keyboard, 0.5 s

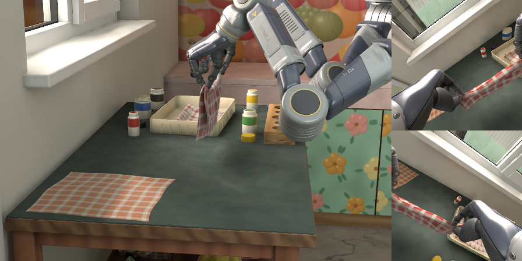R 64 298 1713, -3 99 -12, -98 0 22, 0, tips 12 42 123, 19 52 124, 6 45 63, -10 43 56, -22 41 51. L 23 298 1521, 2 99 13, 98 0 -21, 0, tips 17 -40 123, 20 -52 124, 6 -45 63, -10 -43 56, -22 -42 51. Base. Camera 1278, 0 26 97, 100 0 0

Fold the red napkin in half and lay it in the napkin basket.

R> w1 L> w1 B 0 -149 0.0
